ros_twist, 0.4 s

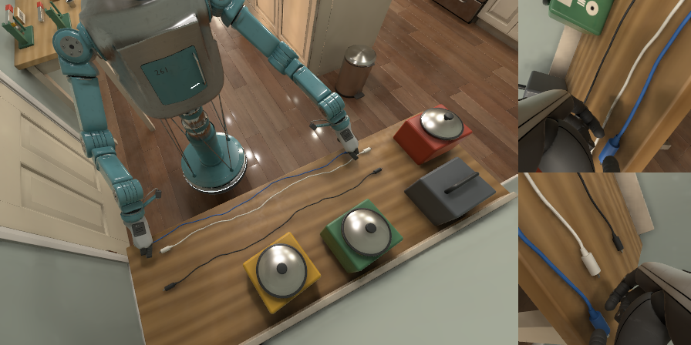R 599 -360 10, -3 -38 -92, 100 -6 0, 16, tips 17 25 106, 17 69 108, 6 44 74. L 644 467 9, 2 39 -92, -100 5 0, 16, tips 17 -26 106, 17 -69 107, 6 -43 74. Base. Camera 928 -46 826, -41 17 -89, 48 88 -5

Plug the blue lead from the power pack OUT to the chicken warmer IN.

right_twist: {linear: {x: 0.000, y: 0.001, z: -0.035}, angular: {x: 0.00, y: 0.00, z: 0.00}}
right_gripper: {position: 0.016}
right_thumb: {thumb_x: 0.000, thumb_y: 0.000, thumb_z: 0.000}
right_index: {index_x: 0.000, index_y: 0.000, index_z: 0.000}
right_middle: {middle_x: 0.000, middle_y: 0.000, middle_z: 0.000}
left_twist: {linear: {x: -0.001, y: 0.000, z: -0.034}, angular: {x: 0.00, y: 0.00, z: 0.00}}
left_gripper: {position: 0.016}
left_thumb: {thumb_x: 0.000, thumb_y: 0.000, thumb_z: 0.000}
left_index: {index_x: 0.000, index_y: 0.000, index_z: 0.000}
left_middle: {middle_x: 0.000, middle_y: 0.000, middle_z: 0.000}
cmd_vel: {linear: {x: 0.000, y: 0.000}, angular: {z: 0.000}}
